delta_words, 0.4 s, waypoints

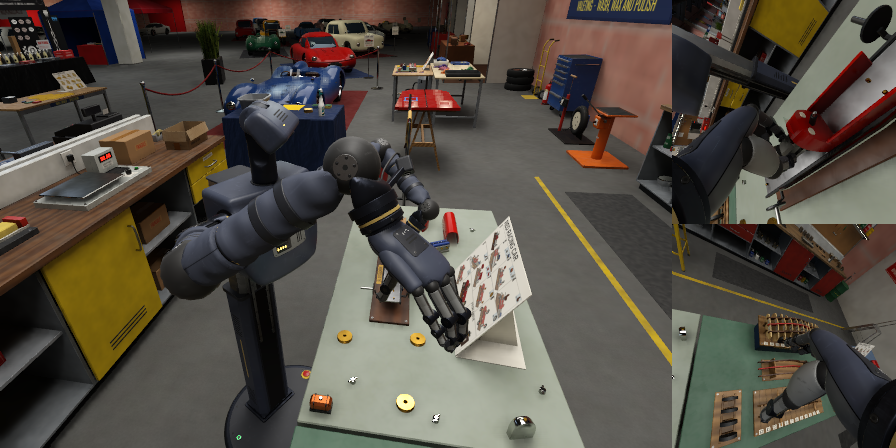R 105 364 390, 0 100 0, 76 0 -65, 96, tips 15 -12 123, 21 106 124, 4 106 125, -13 107 122, -28 104 102. L 188 783 1101, -7 94 -34, 98 1 -17, 9, tips 16 -31 124, 16 -65 125, 7 -45 62, -10 -43 56, -22 -42 51. Base. Camera 892, -1 49 87, 100 3 0

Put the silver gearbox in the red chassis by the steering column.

R left 1 L left 1 down 2 tipaway 0 close 9t501486496i502512496m500501501r500500500l501501501 B500500500
